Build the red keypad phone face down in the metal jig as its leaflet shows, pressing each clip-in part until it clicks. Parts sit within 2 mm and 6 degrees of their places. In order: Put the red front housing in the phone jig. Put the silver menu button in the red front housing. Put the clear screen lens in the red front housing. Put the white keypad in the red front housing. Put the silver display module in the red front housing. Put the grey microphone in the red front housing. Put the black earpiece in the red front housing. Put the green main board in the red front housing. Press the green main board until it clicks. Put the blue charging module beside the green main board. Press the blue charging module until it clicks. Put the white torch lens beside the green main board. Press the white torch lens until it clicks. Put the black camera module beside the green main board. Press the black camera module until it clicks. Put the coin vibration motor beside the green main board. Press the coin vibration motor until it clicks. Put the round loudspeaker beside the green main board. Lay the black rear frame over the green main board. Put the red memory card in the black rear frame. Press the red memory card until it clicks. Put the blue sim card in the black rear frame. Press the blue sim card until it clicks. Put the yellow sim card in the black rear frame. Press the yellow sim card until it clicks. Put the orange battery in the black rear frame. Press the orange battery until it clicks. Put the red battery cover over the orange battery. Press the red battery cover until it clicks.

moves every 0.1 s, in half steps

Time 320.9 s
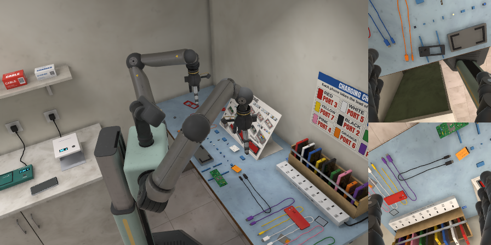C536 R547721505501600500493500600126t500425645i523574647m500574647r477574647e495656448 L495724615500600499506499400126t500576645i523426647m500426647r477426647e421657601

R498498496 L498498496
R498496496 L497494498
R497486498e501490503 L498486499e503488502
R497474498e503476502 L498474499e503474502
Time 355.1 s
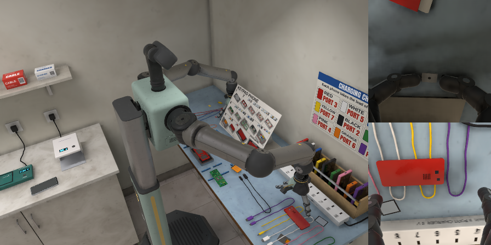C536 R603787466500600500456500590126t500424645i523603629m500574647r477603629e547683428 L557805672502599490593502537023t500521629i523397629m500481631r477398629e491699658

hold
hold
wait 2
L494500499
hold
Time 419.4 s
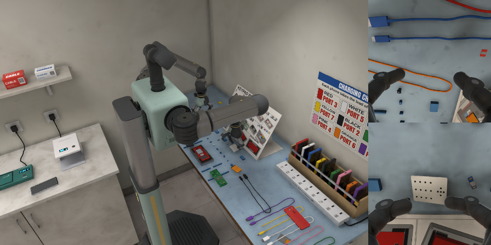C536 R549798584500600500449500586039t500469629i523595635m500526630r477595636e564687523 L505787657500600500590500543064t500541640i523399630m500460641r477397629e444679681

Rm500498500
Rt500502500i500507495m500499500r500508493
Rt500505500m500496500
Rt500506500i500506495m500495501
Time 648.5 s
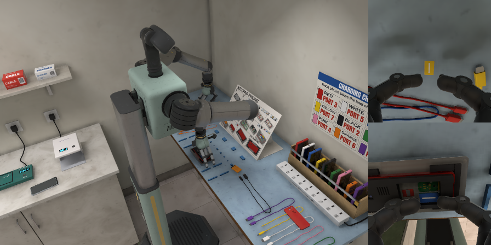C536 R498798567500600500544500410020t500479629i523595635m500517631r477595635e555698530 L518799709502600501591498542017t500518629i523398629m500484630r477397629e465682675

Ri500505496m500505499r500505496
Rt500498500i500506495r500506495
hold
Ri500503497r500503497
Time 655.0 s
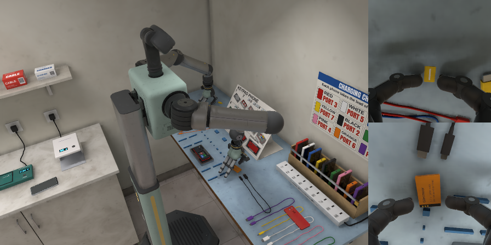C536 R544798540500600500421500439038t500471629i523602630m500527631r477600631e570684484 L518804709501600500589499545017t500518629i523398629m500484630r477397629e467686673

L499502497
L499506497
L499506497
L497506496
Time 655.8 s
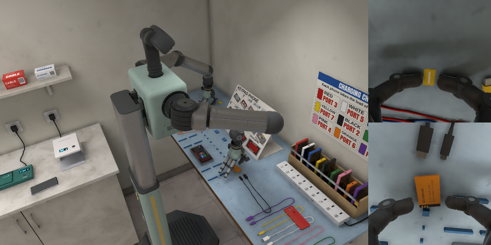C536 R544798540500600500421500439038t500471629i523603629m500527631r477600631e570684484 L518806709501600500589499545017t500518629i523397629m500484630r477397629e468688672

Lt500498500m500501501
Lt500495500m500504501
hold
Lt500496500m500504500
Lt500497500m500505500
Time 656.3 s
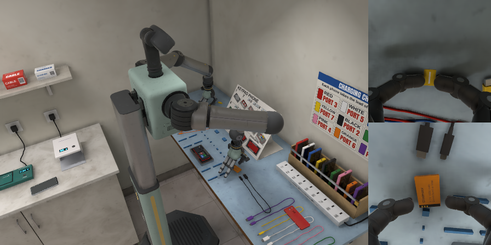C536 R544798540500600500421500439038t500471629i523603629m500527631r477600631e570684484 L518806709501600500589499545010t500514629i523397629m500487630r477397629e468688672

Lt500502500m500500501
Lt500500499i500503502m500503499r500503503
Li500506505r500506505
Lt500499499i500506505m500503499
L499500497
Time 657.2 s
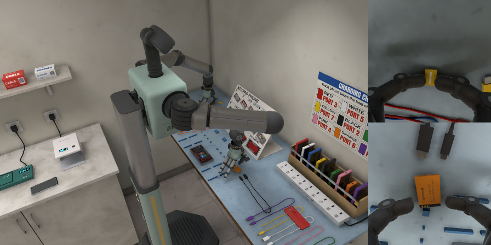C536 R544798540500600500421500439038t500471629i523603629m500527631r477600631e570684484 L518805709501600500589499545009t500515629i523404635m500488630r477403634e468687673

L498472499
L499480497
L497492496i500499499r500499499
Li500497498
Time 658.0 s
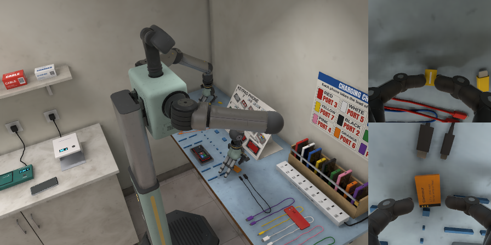C536 R544798540500600500421500439038t500471629i523603629m500527631r477600631e570684484 L518801709501600500589499545009t500515629i523406636m500488630r477407637e466684674

L496488478i500502502
L493480458i500502502m500502499
L490478434r500499500
L489480415i500500499r500499499
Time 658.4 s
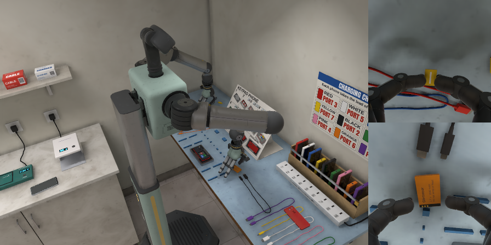C536 R544798540500600500421500439038t500471629i523603629m500527631r477600631e570684484 L517798701501600501589498545009t500515629i523407637m500488630r477408637e460680677

L487484402i500499499r500499499
L487486398t500499500r500496497
L489488399i500498499e494490503
L489490399499502502500
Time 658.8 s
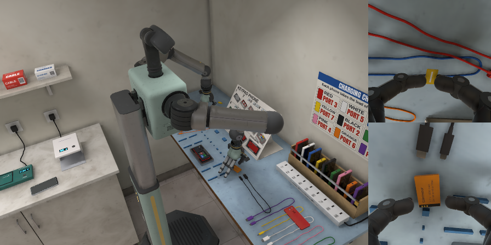C536 R544798540500600500421500439038t500471629i523603629m500527631r477600631e570684484 L514795676501600501589498545008t500515629i523406636m500489630r477405635e454677679

L488490396
L487490398t500499500m500501500
L486492395i500492493m500500501r500495495
L489492399t500496500m500503501
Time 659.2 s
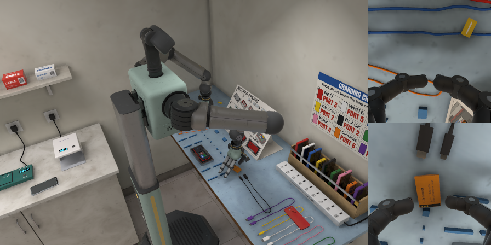C536 R544798540500600500421500439038t500471629i523603629m500527631r477600631e570684484 L511793654501600501590499544006t500514629i523402633m500490630r477402633e455677679

L488494396t500495500m500504501
L487494398m500504500e538506489
L488494396t500496500m500504500e547506484
L488494396t500496500m500503500e555512477
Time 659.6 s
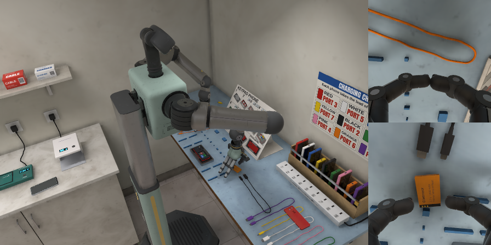C536 R544798540500600500421500439038t500471629i523603629m500527631r477600631e570684484 L509792631501600501590499544000t500509629i523398629m500494631r477402633e463679676

L489496399t500501500m500501500e557518474
L487498398498502499500t500499499i500502502m500503498r500497497e561520467
L487498398m500503498r500498498
R498498499 L487498398i500503503r500499499
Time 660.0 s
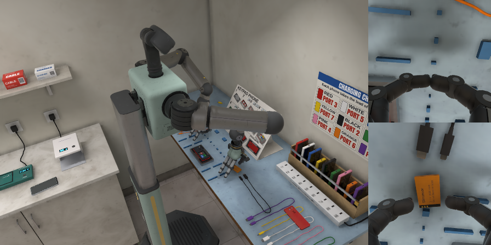C536 R544798540500600500421500439038t500471629i523603629m500527631r477600631e570684484 L506792609501600500590499544000t500509629i523399630m500494630r477403634e476684669

L487498398i500504504
L487500398i500505504
L488502396
L489504399i500501501
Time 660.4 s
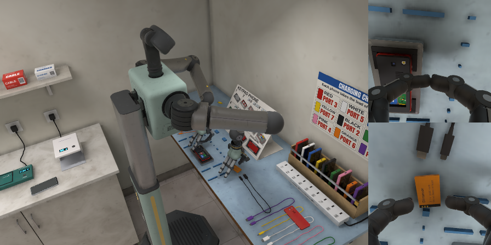C536 R544798540500600500421500439038t500471629i523603629m500527631r477600631e570684484 L503792586501600500590499544000t500509629i523404635m500494630r477404635e492690655

L487506405i500501501r500497498e565520417
L488510412500502500500e568498412
L491514432i500500499e548500428
L492516451i500499499
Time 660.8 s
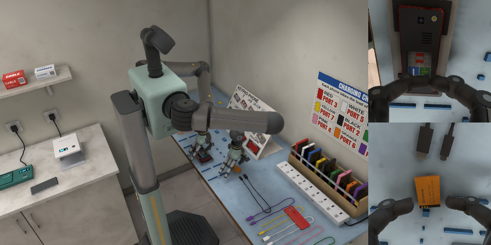C536 R544798540500600500421500439038t500471629i523603629m500527631r477600631e570684484 L501795569501600500590499543000t500509629i523404635m500494630r477402633e505693637

L494510474i500501500
Li500501501
hold
hold
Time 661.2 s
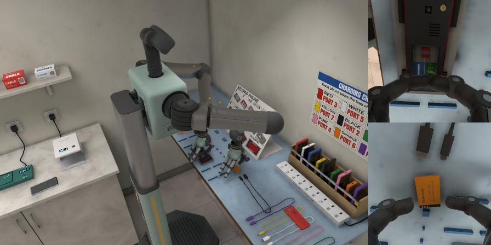C536 R544798540500600500421500439038t500471629i523603629m500527631r477600631e570684484 L501796567500600500590500543000t500509629i523405635m500494630r477402633e506695634

hold
hold
hold
L497500501
L498502504
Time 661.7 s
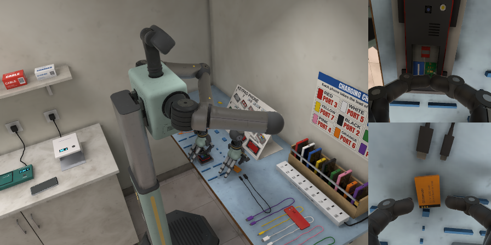C536 R544798540500600500421500439038t500471629i523603629m500527631r477600631e570684484 L501796567500600500590500543000t500509629i523405635m500494630r477402633e506695634

L497500505
hold
hold
hold
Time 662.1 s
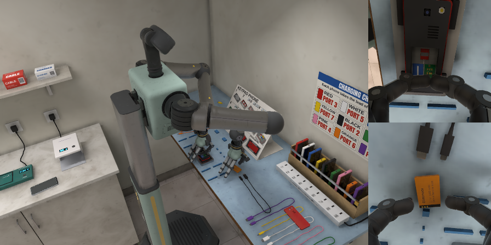C536 R544798540500600500421500439038t500471629i523603629m500527631r477600631e570684484 L501796568500600500590500543000t500509629i523405635m500494630r477402633e506695634

L501494528t500500499m500501499
L505490559500502500500t500503500i500497497m500496500r500498498
L510490592499504502500t500508501i500494495m500491500r500496497
L510492612499504502500t500508500i500493494m500490500r500496496
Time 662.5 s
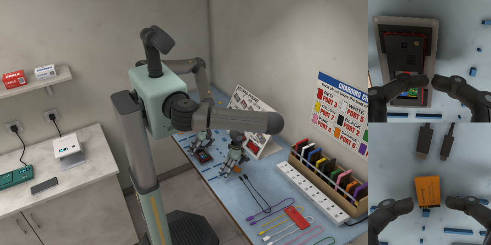C536 R544798540500600500421500439038t500471629i523603629m500527631r477600631e570684484 L503794582500600500591500541006t500513629i523402632m500490630r477399631e500691645

L513494625500504500500
L515498624500504500500t500504500r500498498e422460586
L515498624500504500500r500498498e419462575
L515498621500504500500e421466562
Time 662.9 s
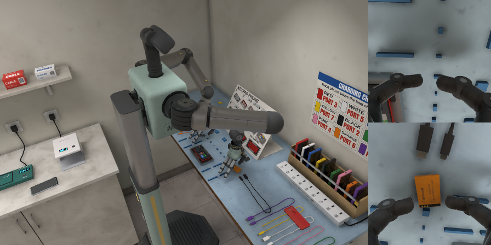C536 R544798540500600500421500439038t500471629i523603629m500527631r477600631e570684484 L506794607500600500592500539016t500518629i523398629m500484630r477400632e482682665

L515500621500504500500r500496496
L515502621500504500500r500496496
L515502624500504500500r500496496
L516502627501504498500
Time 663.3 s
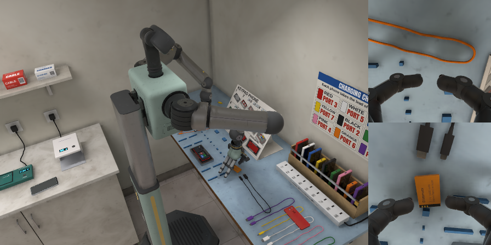C536 R544798540500600500421500439038t500471629i523603629m500527631r477600631e570684484 L510795635500600499593500536017t500518629i523398629m500484630r477401632e467677675

L515504621503504499500e451500519
L515504621502504501500
L515506621500504500500
L516508615501504498500
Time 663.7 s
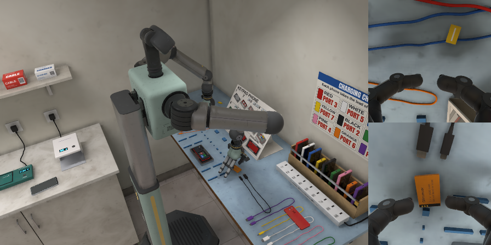C536 R544798540500600500421500439038t500471629i523603629m500527631r477600631e570684484 L515796665500600499595500533017t500518629i523398629m500484630r477401633e458677678

L511512594502504501500
L509512568
L504508534
hold
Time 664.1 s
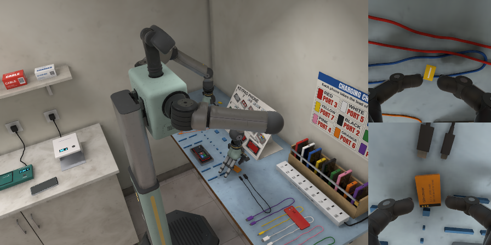C536 R544798540500600500421500439038t500471629i523603629m500527631r477600631e570684484 L517799678500600499595501531017t500518629i523398629m500484630r477401633e459678677

L499498497
hold
hold
hold
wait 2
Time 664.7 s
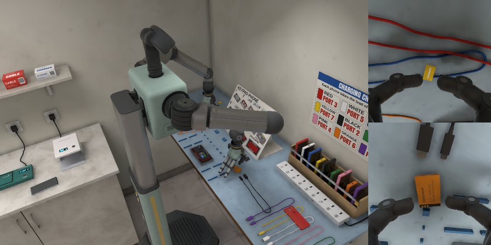C536 R544798540500600500421500439038t500471629i523603629m500527631r477600631e570684484 L517799678500600500595500531017t500518629i523398629m500484630r477401633e459678677

L498496495
hold
hold
hold
L500514496501504498500
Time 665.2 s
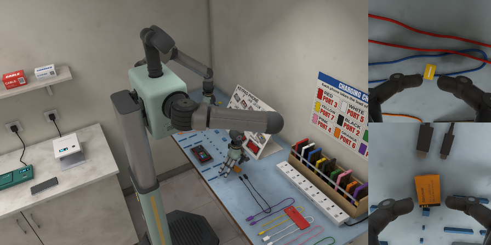C536 R544798540500600500421500439038t500471629i523603629m500527631r477600631e570684484 L517799678500600500595500531017t500518629i523398629m500484630r477401633e459678677

L503528495502508496500
L500522496501506498500
hold
L498504499
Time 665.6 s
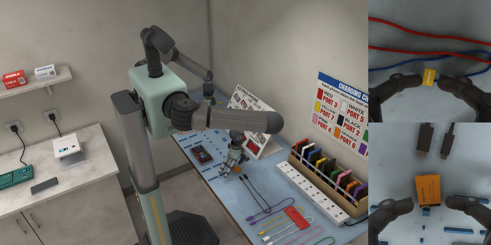C536 R544798540500600500421500439038t500471629i523603629m500527631r477600631e570684484 L517803677501600500596499528017t500518629i523398629m500484630r477401633e460680677

L498508499
L499510497
L499510497
Lr500494495
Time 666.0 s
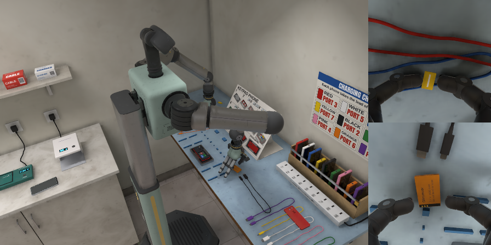C536 R544798540500600500421500439038t500471629i523603629m500527631r477600631e570684484 L517805677501600500596499528017t500518629i523398629m500484630r477400631e461682676

hold
Lr500495495
Lr500497497
Lt500499500m500501500r500500499
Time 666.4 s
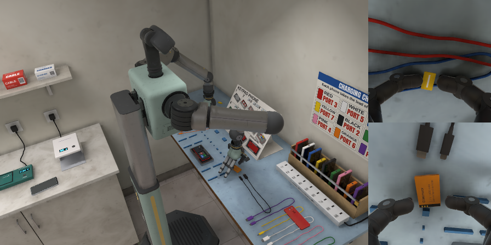C536 R544798540500600500421500439038t500471629i523603629m500527631r477600631e570684484 L517806677501600500596499528017t500518629i523398629m500484630r477397629e461682676

Lt500495500m500504500
hold
Lm500504501r500499499
Lt500497501m500504501
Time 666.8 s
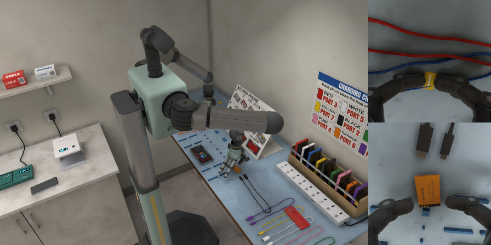C536 R544798540500600500421500439038t500471629i523603629m500527631r477600631e570684484 L517806677501600500596499528009t500514628i523398629m500488630r477399630e461682676

Lt500497501m500504501
Lt500497500m500505500
Lt500500499i500501501m500502499r500499499
Li500504503m500503498r500502501
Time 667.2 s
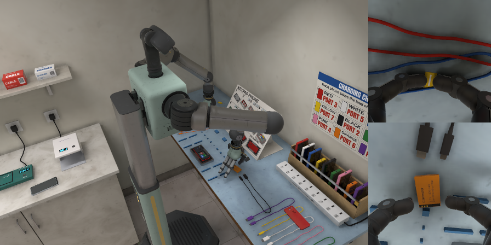C536 R544798540500600500421500439038t500471629i523603629m500527631r477600631e570684484 L517805677501600500596499528006t500513629i523398630m500489631r477399630e461682676

Li500505504m500502498r500503503
Li500505504r500504503
L498500499r500504503
L498498499
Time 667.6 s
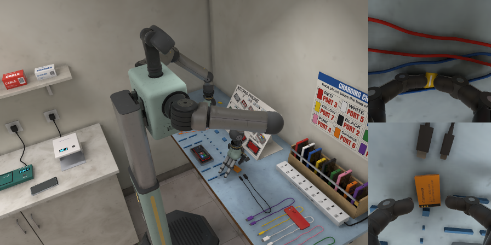C536 R544798540500600500421500439038t500471629i523603629m500527631r477600631e570684484 L517806677500600500596500528007t500514628i523401632m500490630r477400631e462682676

L498492499i500505504r500506505
L501486498
L501478498i500505504r500506505
L499474497i500504503r500503502
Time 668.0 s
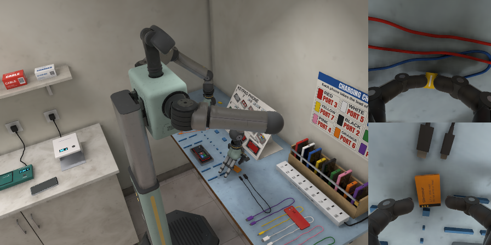C536 R544798540500600500421500439038t500471629i523603629m500527631r477600631e570684484 L517802677501600500596499528007t500514628i523406636m500490630r477406636e460680677

L497482496i500504503
hold
L498496499r500502501
hold
hold
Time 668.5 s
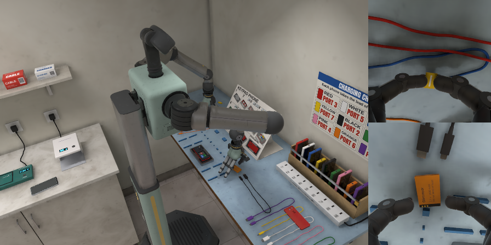C536 R544798540500600500421500439038t500471629i523603629m500527631r477600631e570684484 L517801677501600501596499528007t500514628i523409638m500490630r477408638e459679677

hold
L496492478
L494486456500498500500e490504502
L490484438500496500500
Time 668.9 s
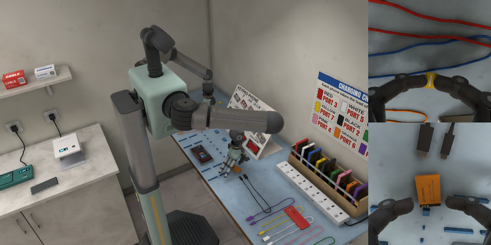C536 R544798540500600500421500439038t500471629i523603629m500527631r477600631e570684484 L516799671501600501596499529007t500514628i523409638m500490630r477409638e458679677

L487486423500494500500
L486486411500494500500
L485486406500494500500
L486488404500494500500
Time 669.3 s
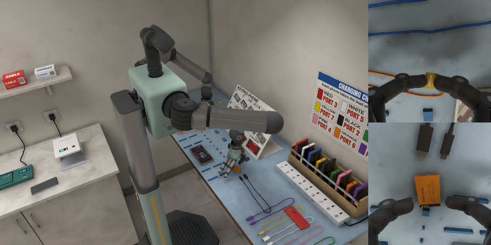C536 R544798540500600500421500439038t500471629i523603629m500527631r477600631e570684484 L513796652501600501594499533007t500514628i523409638m500490630r477409638e457680678

L485490406499494502500
L486490408499494502500
L486490408500494500500e536504488
L485492406500494500500
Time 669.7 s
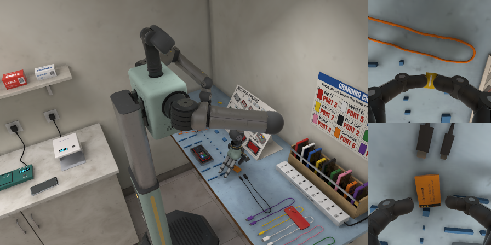C536 R544798540500600500421500439038t500471629i523603629m500527631r477600631e570684484 L510794632501600501593499538007t500514628i523409638m500490630r477409638e463682675

L485492406500494500500
L486494407
L487494407500496500500
L485494406499494502500
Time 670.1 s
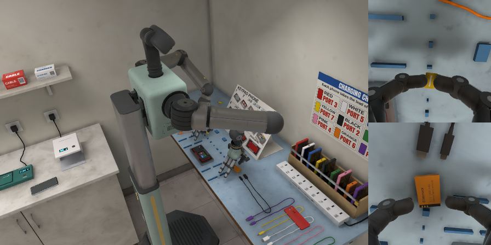C536 R544798540500600500421500439038t500471629i523603629m500527631r477600631e570684484 L507793611501600501591499541007t500514628i523409638m500490630r477409638e474686669

L486494408497494501500e562514456
L486496404498494499500e572508446
L485496406500494500500e572514438
L486498408500494500500e564520435
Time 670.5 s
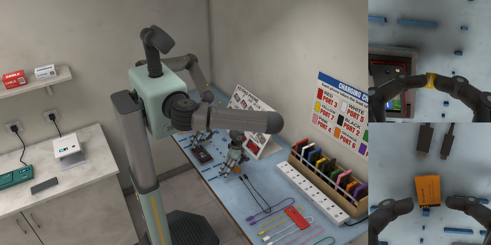C536 R544798540500600500421500439038t500471629i523603629m500527631r477600631e570684484 L504792591500600500589500545007t500514628i523409638m500490630r477409638e489689658

L486500408500494500500e557528431
L485504413500494500500e556522426
L486508420500494500500e551516425
L488514434e536520437
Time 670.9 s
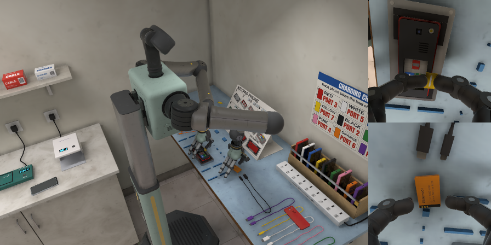C536 R544798540500600500421500439038t500471629i523603629m500527631r477600631e570684484 L501794572500600500587500549007t500514628i523409638m500490630r477409638e502694641

L491516454500498500500e519520460
L493510478
hold
hold
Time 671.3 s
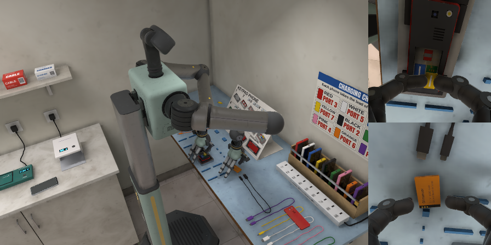C536 R544798540500600500421500439038t500471629i523603629m500527631r477600631e570684484 L500796568500600500587500550007t500514628i523409638m500490630r477409638e505697635

hold
hold
hold
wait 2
L498500504
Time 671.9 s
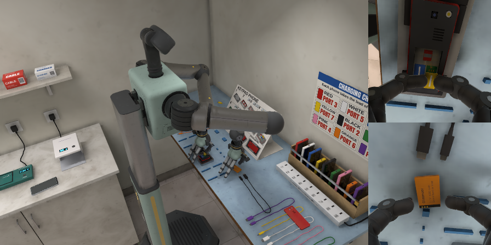C536 R544798540500600500421500439038t500471629i523603629m500527631r477600631e570684484 L500796568500600500587500550007t500514628i523409638m500490630r477409638e504697635

hold
hold
hold
L497502501
L497506501500498500500i500499500m500501500
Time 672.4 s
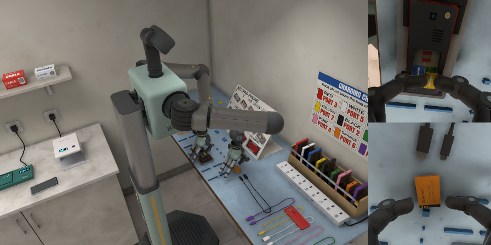C536 R544798540500600500421500439038t500471629i523603629m500527631r477600631e570684484 L500796568500600500587500550007t500514628i523409638m500490630r477409638e504697636

L497506501i500499499r500499499
Li500499499
Li500497498r500498499
Li500498498r500498499
Li500499499
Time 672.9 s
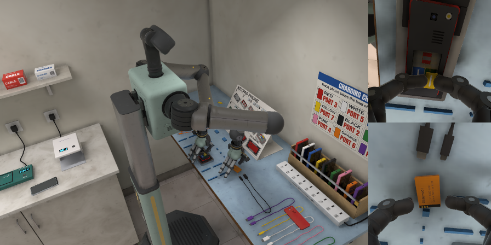C536 R544798540500600500421500439038t500471629i523603629m500527631r477600631e570684484 L500797568500600500586500551007t500514628i523406636m500490630r477407636e504698636

Li500499499
Li500499499r500499499
L498502499
L498504499
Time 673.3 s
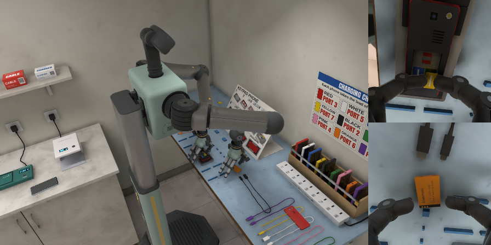C536 R544798540500600500421500439038t500471629i523603629m500527631r477600631e570684484 L500798568500600500586500551007t500514628i523406636m500490630r477406636e504698636

hold
L497500501
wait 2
L496500500
hold
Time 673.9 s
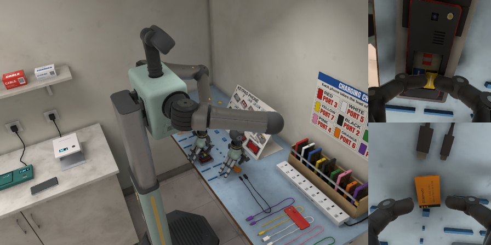C536 R544798540500600500421500439038t500471629i523603629m500527631r477600631e570684484 L500798568500600500586500551007t500514628i523406636m500490630r477405635e504698635

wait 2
Lm500500499
Lm500501500
Lt500501500m500499500
hold
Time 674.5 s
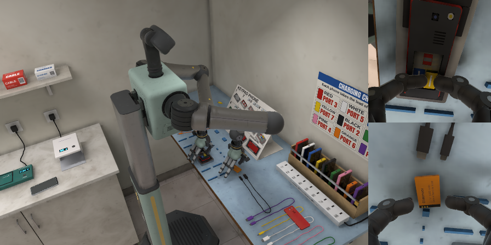C536 R544798540500600500421500439038t500471629i523603629m500527631r477600631e570684484 L500798568500600500586500551007t500514628i523406636m500490630r477405635e504698635

Lt500502500m500498500
Lt500503500m500497500
Lt500506500m500495500
Lt500506500
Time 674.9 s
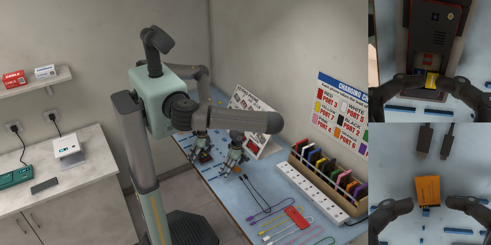C536 R544798540500600500421500439038t500471629i523603629m500527631r477600631e570684484 L500798568500600500586500551012t500517628i523406636m500487630r477405635e504698635

Lt500505500
hold
L497492501t500504500i500498499m500497500r500498499
L499478502t500508501i500495496m500493500r500495496e508478502
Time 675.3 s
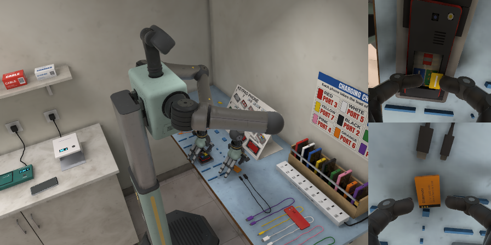C536 R544798540500600500421500439038t500471629i523603629m500527631r477600631e570684484 L500797568500600500586500551020t500521628i523405635m500484630r477405635e504698636

L510472503498502499500t500505500i500494496m500496500r500494496e512462504
L527478510500508500500t500507500i500495496m500494500r500495496
L538484514500510500500t500509501i500496497m500493500r500496497
L540490515500510500500t500513501i500498498m500490500
